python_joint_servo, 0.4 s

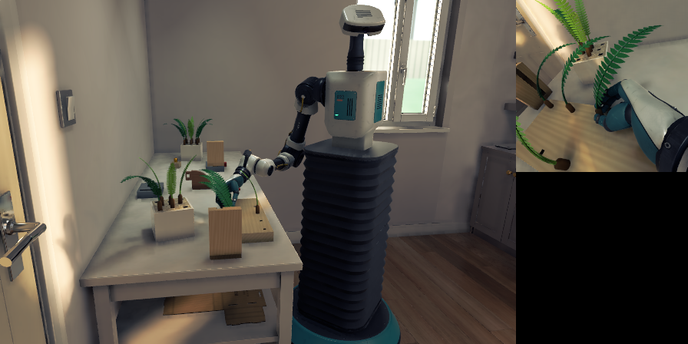R joints -17 21 117 9 -38 78, 443 -278 817, 54 57 -62, 71 -71 -4, 8, tips 15 35 124, 24 58 125, 6 58 126, -10 40 61, -21 39 55. Torso joints 330. Base. Camera 1382 513 1269, -79 -56 -26, -58 82 1
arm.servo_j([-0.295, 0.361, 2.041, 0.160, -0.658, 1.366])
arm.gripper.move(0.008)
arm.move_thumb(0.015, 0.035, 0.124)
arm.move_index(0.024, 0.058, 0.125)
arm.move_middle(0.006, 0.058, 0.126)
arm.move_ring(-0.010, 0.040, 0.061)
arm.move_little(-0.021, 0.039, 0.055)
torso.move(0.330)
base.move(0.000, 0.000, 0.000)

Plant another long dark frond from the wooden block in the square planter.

arm.servo_j([-0.295, 0.375, 2.066, 0.160, -0.682, 1.383])
arm.gripper.move(0.000)
arm.move_thumb(0.016, 0.050, 0.120)
arm.move_index(0.023, 0.051, 0.123)
arm.move_middle(0.005, 0.051, 0.123)
arm.move_ring(-0.010, 0.041, 0.057)
arm.move_little(-0.021, 0.040, 0.053)
